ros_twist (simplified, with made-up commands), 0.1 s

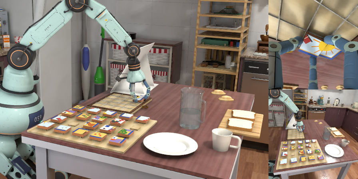R 501 194 33, 16 6 -98, 20 97 9, 53, tips 0 -33 146, 31 17 146, -31 17 146. Base. Camera 852 -1445 527, -22 94 -26, 97 23 4

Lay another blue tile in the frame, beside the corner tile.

twist: {linear: {x: 0.000, y: 0.000, z: 0.000}, angular: {x: 0.00, y: -0.01, z: -0.09}}
gripper: {position: 0.058}
thumb: {thumb_x: 0.000, thumb_y: -0.021, thumb_z: 0.001}
index: {index_x: 0.024, index_y: 0.011, index_z: 0.003}
middle: {middle_x: -0.023, middle_y: 0.002, middle_z: 0.001}
cmd_vel: {linear: {x: 0.000, y: 0.000}, angular: {z: 0.00}}
